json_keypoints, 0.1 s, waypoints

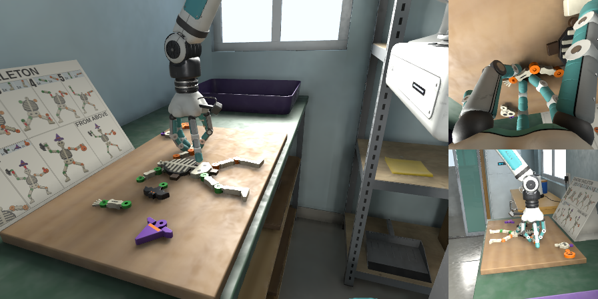R 607 -100 39, 0 0 -100, 95 30 0, 22, tips 0 -19 147, 108 -35 133, 11 16 147, -11 15 147, -107 -35 134. Base. Camera 270 527 325, 33 -86 -39, -94 -35 -4
{"arm": {"points": [606.8, -99.3, 159.3, 586.9, -106.1, 39.3, 626.5, -93.6, 39.2], "thumb": [0.0, -18.8, 146.9], "index": [108.3, -35.1, 133.4], "middle": [11.0, 15.5, 147.1], "ring": [-11.3, 14.6, 146.5], "little": [-106.8, -34.8, 134.1]}, "base": [0.0, 0.0, 0.000]}

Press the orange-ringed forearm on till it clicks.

{"arm": {"points": [607.6, -98.0, 172.3, 587.9, -104.7, 52.4, 627.2, -92.4, 52.3], "thumb": [0.0, -19.2, 146.6], "index": [111.8, -36.0, 130.2], "middle": [11.1, 15.4, 147.2], "ring": [-11.0, 14.5, 146.2], "little": [-110.9, -36.0, 130.1]}, "base": [-0.3, 0.0, 0.000]}
